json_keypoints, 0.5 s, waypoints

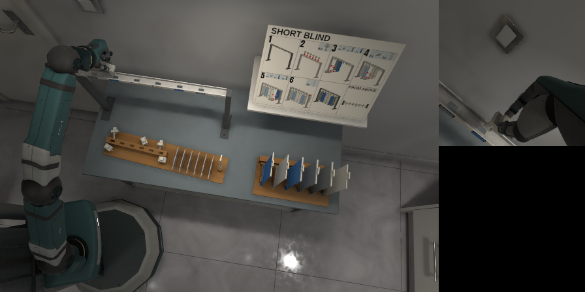R 354 576 430, 8 -2 -100, 37 93 1, 2, tips 16 34 125, 16 58 127, 6 45 64. Base. Camera 619 -6 1316, 6 27 -96, 99 -17 1
{"arm": {"points": [344.0, 578.9, 549.8, 349.8, 566.0, 430.1, 358.1, 586.9, 430.4], "thumb": [15.7, 33.9, 125.0], "index": [16.0, 58.3, 126.5], "middle": [6.3, 44.6, 64.0]}, "base": [0.0, 0.0, 0.000]}

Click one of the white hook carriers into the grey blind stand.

{"arm": {"points": [337.9, 580.0, 535.6, 349.2, 567.8, 416.3, 355.6, 586.8, 416.7], "thumb": [16.9, 42.5, 122.8], "index": [17.1, 49.7, 124.0], "middle": [6.2, 44.6, 63.9]}}
